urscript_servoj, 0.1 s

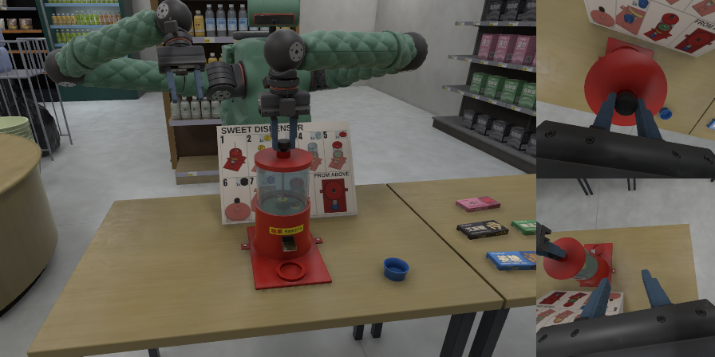R joints 131 77 -106 124 -94 81 46, 665 -430 392, 57 1 -82, 2 -100 0, 50. L joints 105 4 -92 76 -76 93 -115, 792 -229 290, 1 1 -100, 14 99 1, 31. Torso joints 544. Camera 1517 -506 556, -86 28 -42, 31 95 -1
servoj([2.2894, 1.3501, -1.8434, 2.1718, -1.6473, 1.4114, 0.8031]) # right
rq_move(139) # right
servoj([1.8334, 0.0648, -1.6019, 1.3271, -1.3303, 1.6153, -2.0137]) # left
rq_move(184) # left
set_torso([0.544])

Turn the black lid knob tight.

servoj([2.2896, 1.3495, -1.8433, 2.1724, -1.6474, 1.4118, 0.8040]) # right
servoj([1.8083, 0.0666, -1.5656, 1.3302, -1.3618, 1.6384, -2.4857]) # left
rq_move(207) # left
